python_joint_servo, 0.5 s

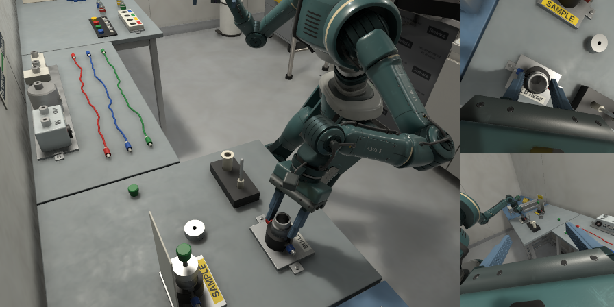R joints 32 24 -1 121 -80 83 -30, 403 -92 307, 11 98 -17, 99 -10 4, 110. L joints -35 50 52 114 53 -91 -154, 295 589 68, 30 22 -93, 60 -80 0, 50. Torso joints 400. Base. Camera 453 1041 650, -8 -76 -65, -100 8 2
right.servo_j([0.564, 0.422, -0.017, 2.103, -1.389, 1.447, -0.520])
right.gripper.move(0.110)
left.servo_j([-0.603, 0.876, 0.912, 1.985, 0.932, -1.583, -2.696])
left.gripper.move(0.050)
torso.move(0.400)
base.move(0.000, 0.000, 0.000)

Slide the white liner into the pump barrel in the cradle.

left.servo_j([-0.613, 0.957, 1.021, 2.004, 1.023, -1.690, -2.668])
